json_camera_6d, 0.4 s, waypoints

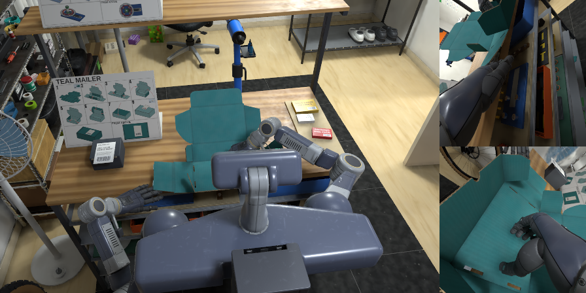R 76 92 1373, 2 70 71, -100 6 -4, 62, tips 14 9 125, 20 85 126, 4 86 125, -12 86 121, -27 88 109. L -305 245 1293, 0 45 89, -80 53 -27, 29, tips 56 -104 74, 27 -142 99, 4 -154 102, -18 -144 98, -40 -123 85. Base. Camera 1926, -2 -71 -71
{"right": {"position": [0.076, 0.092, 1.373], "rotation": [0.071, 0.711, -0.700, -0.997, 0.064, -0.035], "gripper": 0.062, "thumb": [0.014, 0.009, 0.125], "index": [0.020, 0.085, 0.126], "middle": [0.004, 0.086, 0.125], "ring": [-0.012, 0.086, 0.121], "little": [-0.027, 0.088, 0.109]}, "left": {"position": [-0.305, 0.245, 1.293], "rotation": [0.598, 0.716, -0.360, -0.801, 0.534, -0.271], "gripper": 0.029, "thumb": [0.056, -0.104, 0.074], "index": [0.027, -0.142, 0.099], "middle": [0.004, -0.154, 0.102], "ring": [-0.018, -0.144, 0.098], "little": [-0.040, -0.123, 0.085]}, "base": [0.000, 0.000, 0.000]}

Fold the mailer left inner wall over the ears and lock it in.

{"right": {"position": [0.075, 0.092, 1.374], "rotation": [0.071, 0.710, -0.701, -0.997, 0.066, -0.035], "gripper": 0.062, "thumb": [0.015, 0.008, 0.125], "index": [0.021, 0.086, 0.125], "middle": [0.004, 0.086, 0.126], "ring": [-0.012, 0.086, 0.121], "little": [-0.027, 0.088, 0.110]}, "left": {"position": [-0.310, 0.185, 1.287], "rotation": [0.487, 0.754, -0.441, -0.873, 0.431, -0.227], "gripper": 0.029, "thumb": [0.056, -0.104, 0.075], "index": [0.027, -0.144, 0.096], "middle": [0.004, -0.153, 0.102], "ring": [-0.018, -0.144, 0.098], "little": [-0.040, -0.123, 0.084]}, "base": [0.000, 0.000, 0.000]}
